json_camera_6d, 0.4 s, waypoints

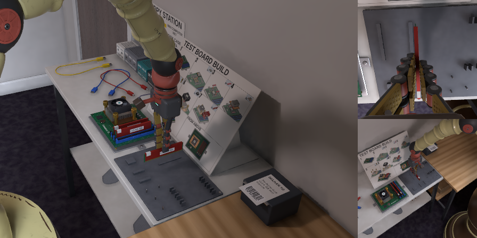R -44 78 1241, -4 84 55, 51 49 -71, 5. Camera 830, 4 -83 -55
{"arm": {"position": [-0.044, 0.078, 1.241], "rotation": [0.860, -0.248, 0.445, 0.508, 0.488, -0.710], "gripper": 0.005}}

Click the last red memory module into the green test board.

{"arm": {"position": [-0.114, 0.019, 1.317], "rotation": [0.860, -0.247, 0.446, 0.508, 0.494, -0.706], "gripper": 0.000}}
